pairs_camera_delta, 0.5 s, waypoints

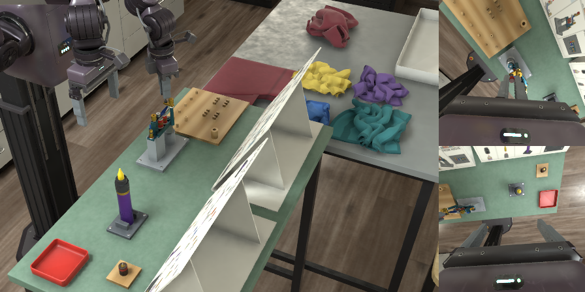R -272 -90 1243, -1 77 63, -44 57 -69, 110. L -149 -149 1526, 1 77 64, 43 57 -69, 11. Base. Camera 1047, 0 -77 -63

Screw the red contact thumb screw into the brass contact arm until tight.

R: position x=+0 y=+0 z=+0 | L: position x=+0 y=+0 z=-1 rotation rx=+0.0 ry=+37.1 rz=+30.9 grip=+15 | base forward=+0 left=+0 turn_left=+0.0
